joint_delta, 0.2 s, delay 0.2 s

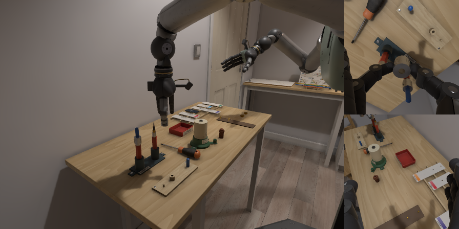R joints 9 59 14 133 -69 6 164, 486 -208 1116, 49 71 -51, 84 -55 4, 126, tips 0 -75 145, 23 74 147, 0 74 147, -23 74 147. L joints 111 44 -121 85 -75 16 67, 589 342 994, 1 0 -100, -46 89 0, 19, tips 0 20 145, 23 -84 143, 0 -17 146, -23 -84 143. Torso joints 764. Base. Camera 250 885 1238, 47 -82 -34, -87 -49 -1

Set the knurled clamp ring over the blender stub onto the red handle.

R498499501500500500498500 L482417489372503545888485t500488496i500496497m500518493r500496497 T501 B500500500
